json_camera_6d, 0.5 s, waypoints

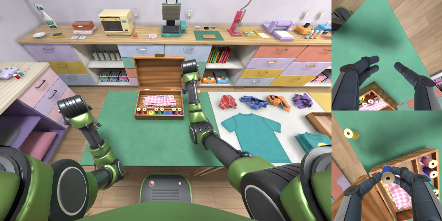R 141 -153 824, -1 58 82, -27 78 -56, 16, tips 0 -16 144, 12 17 146, -12 16 146. L -403 73 644, 0 57 82, -74 -55 38, 33, tips 0 26 145, 12 -25 146, -12 -24 146. Base. Head 0 55. Camera 1532, 0 -57 -82
{"right": {"position": [0.141, -0.153, 0.824], "rotation": [0.963, 0.224, -0.151, -0.270, 0.784, -0.559], "gripper": 0.016, "thumb": [0.000, -0.016, 0.144], "index": [0.012, 0.017, 0.146], "middle": [-0.012, 0.016, 0.146]}, "left": {"position": [-0.403, 0.073, 0.644], "rotation": [-0.669, 0.611, -0.424, -0.743, -0.550, 0.381], "gripper": 0.033, "thumb": [0.000, 0.026, 0.145], "index": [0.012, -0.025, 0.146], "middle": [-0.012, -0.024, 0.146]}, "base": [0.000, 0.000, 0.000], "head": [-0.002, 0.961]}

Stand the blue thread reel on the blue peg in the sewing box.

{"right": {"position": [0.022, -0.043, 0.761], "rotation": [0.997, 0.071, -0.038, -0.080, 0.791, -0.606], "gripper": 0.002, "thumb": [0.000, -0.007, 0.141], "index": [0.012, 0.007, 0.142], "middle": [-0.012, 0.009, 0.143]}, "left": {"position": [-0.403, 0.073, 0.644], "rotation": [-0.669, 0.611, -0.424, -0.743, -0.550, 0.381], "gripper": 0.033, "thumb": [0.000, 0.026, 0.145], "index": [0.012, -0.025, 0.146], "middle": [-0.012, -0.024, 0.146]}, "base": [0.000, 0.000, 0.000], "head": [-0.002, 0.960]}
